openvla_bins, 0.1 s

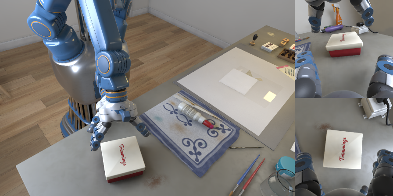R -79 117 574, 5 96 26, -93 14 -33, 115, tips 0 -79 111, 15 77 113, -15 77 113. L -113 91 680, 28 79 -54, -96 19 -21, 115, tips 0 81 110, 15 -75 116, -15 -75 116. Camera 593, 8 -72 -69

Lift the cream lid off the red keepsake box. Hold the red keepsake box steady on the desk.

128 130 129 128 128 128 255 128 128 128 128 128 128 128 128 128 128 131 128 128 128 128 255 128 128 128 128 127 128 128 127 128
